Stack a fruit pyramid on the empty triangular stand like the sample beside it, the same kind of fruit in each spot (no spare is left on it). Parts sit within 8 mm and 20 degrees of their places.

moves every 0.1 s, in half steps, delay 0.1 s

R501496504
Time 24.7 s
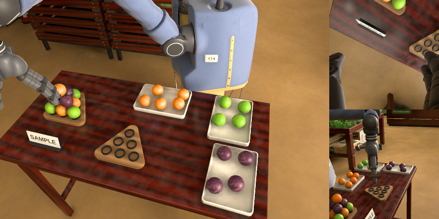C547 R382634390500600500599500515152t500408677i515590678m485590678e426559493

B500503500
B500511500
R505496502 B501522500
B501532500
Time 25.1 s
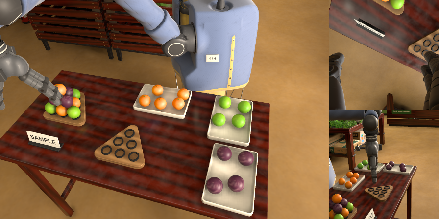C547 R385635390501600500599499514152t500408677i515590678m485590678e428558493

B502542500
B502551500
B502558500
B502564501
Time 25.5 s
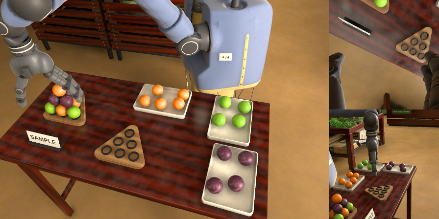C547 R404634392500600500599500515152t500408677i515590678m485590678e445558495

B502567501
B502569500
B502569500
B502566500
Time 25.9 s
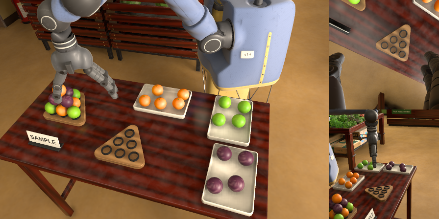C547 R433634395500600500599500515152t500408677i515590678m485590678e473558498

B502562500
B502556500
B502549501
B502540501
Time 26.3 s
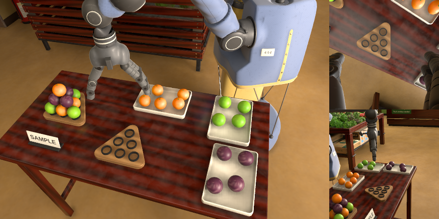C547 R458634398500600500599500515152t500408677i515590678m485590678e499559501

B501530500
B501519500
hold
hold
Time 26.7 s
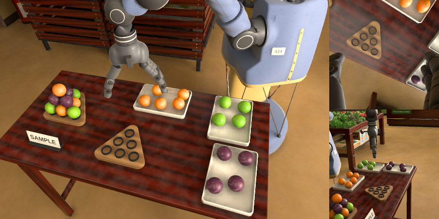C547 R470634399500600500599500515152t500408677i515590678m485590678e512559502

hold
hold
hold
hold
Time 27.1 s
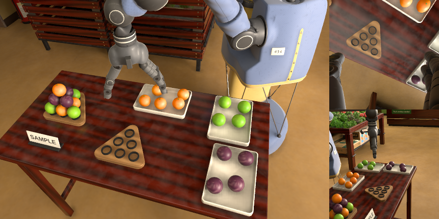C547 R469635398500600500599500515152t500408677i515590678m485590678e513559502

hold
hold
R512506517t500508500i500492500m500492500
R522516532t500512500i500488500m500488500e481500541
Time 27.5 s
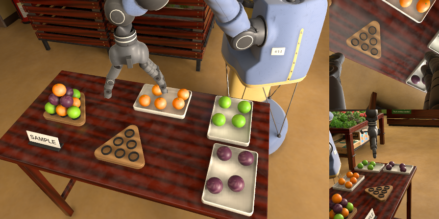C547 R469635399500600500599500515152t500408677i515590678m485590678e513559502

R528520543t500511500i500489500m500489500e483496555
R531524544t500509499i500490499m500490499e488494555
R531526544500502500500t500507499i500489499m500489499e485498554
R531528544t500506500i500489500m500489500e476506551
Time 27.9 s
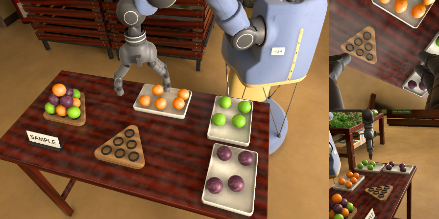C547 R475640407500600500599500515130t500422677i515575678m485575678e510557514

R531526544499502498500t500506500i500488500m500488500e469514549
R531526544499502498500t500507500i500487500m500487500e466518548
R531526544500502500500t500508500i500488500m500488500
R531526544500502500500t500508500i500488500m500488500
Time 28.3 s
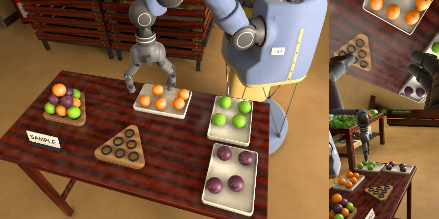C547 R481647416500600500599500513107t500431677i515560678m485560678e505559526

R531526544t500508500i500488500m500488500
R531528546501502497500t500509500i500490500m500490500
R531526544502504499500t500510500i500495500m500495500
R531526544500504500500t500510500i500497500m500497500
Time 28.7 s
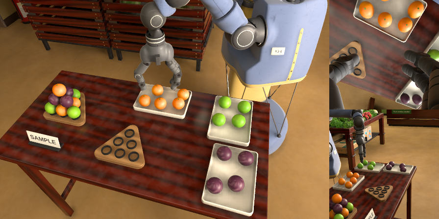C547 R487653426500600500599500511085t500440677i515547678m485547678e499562536

R531526544t500510500i500498500m500498500
R529526547499502498500t500499500i500499500m500499500
R529526545502504499500t500502500i500496500m500496500
R531526544t500503500i500499500m500499500
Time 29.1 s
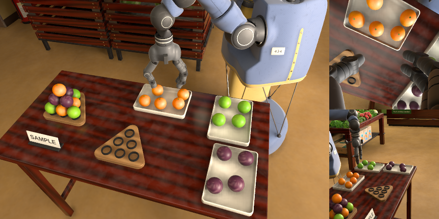C547 R493660435500600499600500509075t500448677i515546678m485546678e494567546

R533528544502502499500t500504500i500499500m500499500
R531526544499502498500t500507499i500497499m500497499
R529526545499502498500t500501500i500501500m500501500
R529526547500502500500t500502500
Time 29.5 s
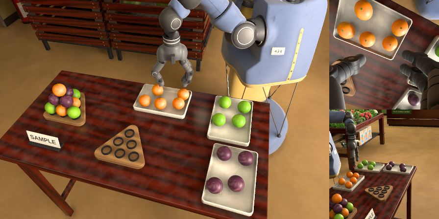C547 R499666444500600500600500507068t500453676i515543678m485543678e490571554

R531528544500502500500
R530528542
R530530542502502499500
R530530542
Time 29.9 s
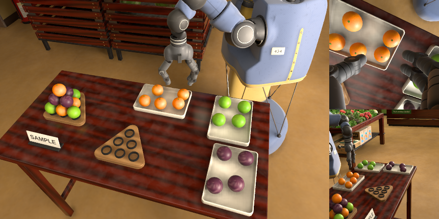C547 R505673453499600499600501506069t500454677i515545678m485545678e486577561

R525532535
R519532529499500498500
R512520517
hold
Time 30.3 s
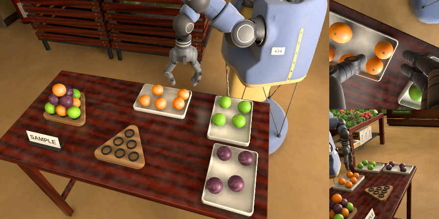C547 R510680460500600500600500505069t500454677i515545678m485545678e483582566

R503498501
hold
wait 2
R503494503
hold
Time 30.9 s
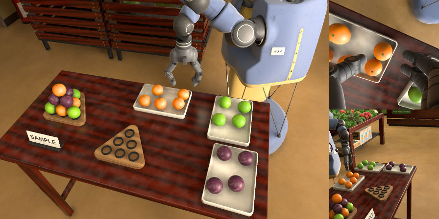C547 R510680460500600500600500505069t500454677i515545678m485545678e482583567

hold
hold
R499520498t500504500i500496500m500496500e491508493
R496544495t500505500i500495500m500495500
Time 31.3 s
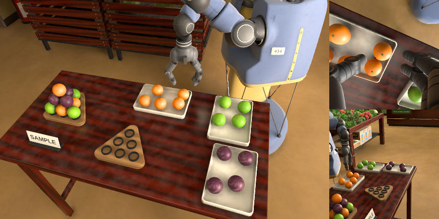C547 R510680460500600500600500505069t500454677i515545678m485545678e482582567

R494558496t500505500i500495500m500495500
R495558498t500505500i500495500m500495500
R500546500t500505500i500495500m500495500
R503532501t500505500i500495500m500495500
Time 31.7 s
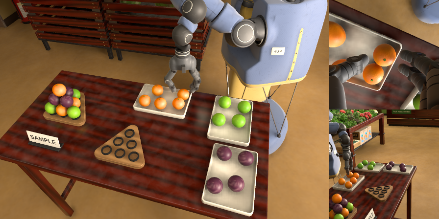C547 R509691459500600500600500505059t500459677i515540678m485540678e477587564

R503514501t500505500i500495500m500495500
Rt500505500i500495500m500495500
Rt500505500i500495500m500495500
Rt500502499i500499499m500498499
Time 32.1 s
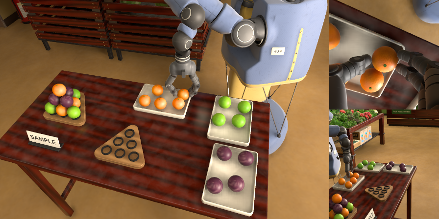C547 R509696459500600500600500505048t500464677i515535678m485535678e475590562

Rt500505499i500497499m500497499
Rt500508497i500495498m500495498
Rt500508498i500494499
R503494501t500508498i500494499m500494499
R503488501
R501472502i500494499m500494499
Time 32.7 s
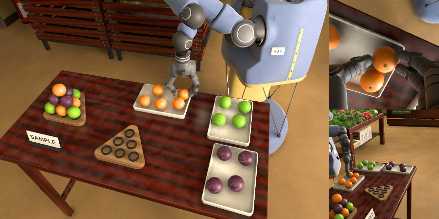C547 R509696459500600500600500505046t500466676i515534678m485534678e475590562

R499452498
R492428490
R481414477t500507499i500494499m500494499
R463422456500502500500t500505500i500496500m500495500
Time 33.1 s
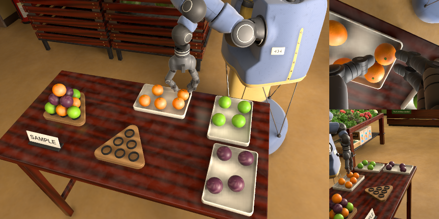C547 R508687458500600500600500505036t500471675i515529677m485529677e479585564

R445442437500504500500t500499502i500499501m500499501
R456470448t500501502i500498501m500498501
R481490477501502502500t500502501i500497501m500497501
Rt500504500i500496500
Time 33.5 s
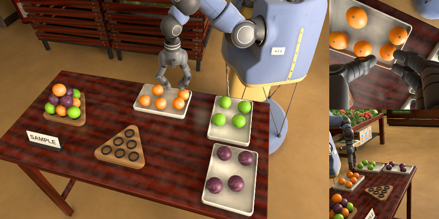C547 R499674447501600500600499503031t500473676i515527678m485527678e484578557

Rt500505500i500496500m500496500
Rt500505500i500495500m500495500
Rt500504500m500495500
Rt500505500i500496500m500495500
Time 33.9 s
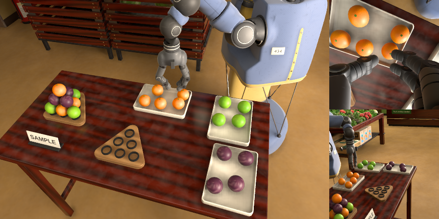C547 R499674447500600500600500503021t500479676i515522678m485522678e484578556

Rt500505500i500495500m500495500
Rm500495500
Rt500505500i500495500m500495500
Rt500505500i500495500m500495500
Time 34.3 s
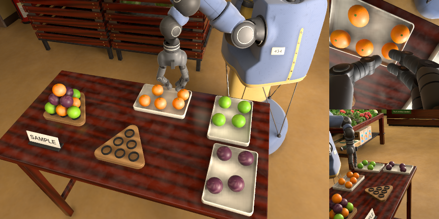C547 R499674447500600500600500503010t500484676i515517678m485516678e484578556

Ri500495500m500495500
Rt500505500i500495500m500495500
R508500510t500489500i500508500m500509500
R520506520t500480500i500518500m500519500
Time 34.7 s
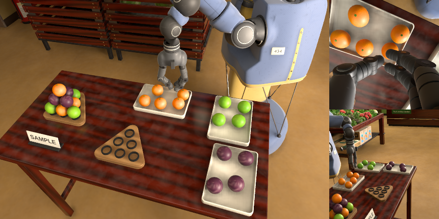C547 R499674447500600500600500503000t500489676i515512678m485511678e484578556

R534516535500498500500t500473500i500525500m500525500
R544524546500496500500t500473500i500527500m500527500
R544530546
R534530537499498498500m500512500
